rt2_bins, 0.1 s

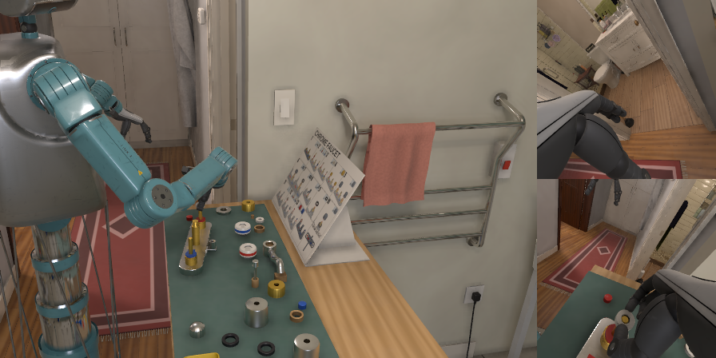R 398 -123 96, -25 16 -95, 54 84 0, 12, tips 17 26 107, 18 63 108, 6 44 68. L 371 335 162, 0 0 -100, -98 -20 0, 96, tips 15 12 123, 21 -106 124, 4 -106 125. Base. Camera -210 -1383 780, 52 76 -39, 83 -55 2

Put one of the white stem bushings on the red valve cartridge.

0 127 128 119 128 128 128 229 128 128 128 128 128 128 128 128 128 128 128 128 128 128 128 0 128 128 128 128 128 128 128 128 128 128 128 128
